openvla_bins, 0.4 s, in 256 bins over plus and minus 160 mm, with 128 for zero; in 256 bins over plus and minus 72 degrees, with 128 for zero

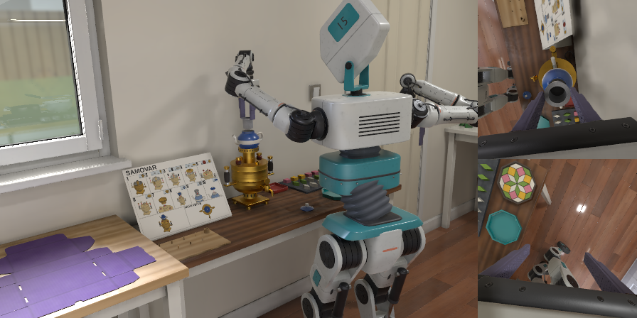R 717 -79 1907, 4 97 25, 80 13 -59, 128. L 39 -193 1978, 4 97 25, -60 -18 78, 61. Base. Camera 730, -4 -97 -25

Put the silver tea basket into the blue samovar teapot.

128 128 128 128 128 128 255 128 133 129 128 128 128 102 128 128 128
